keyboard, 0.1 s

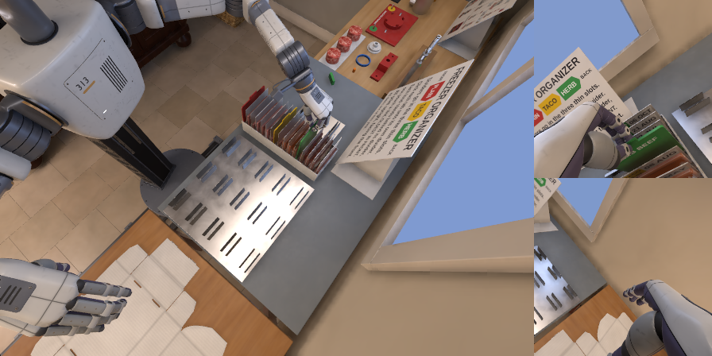R -285 441 -20, 0 100 0, 93 0 -37, 96, tips 15 -12 123, 21 106 124, 4 106 125, -13 107 122, -28 104 102. L 156 690 440, 5 100 -4, -80 6 60, 0, tips 14 -41 124, 24 -53 125, 6 -54 125, -10 -43 56, -22 -42 51. Base. Camera 906, 1 94 35, 100 -1 0

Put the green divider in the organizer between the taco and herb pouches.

L> f10
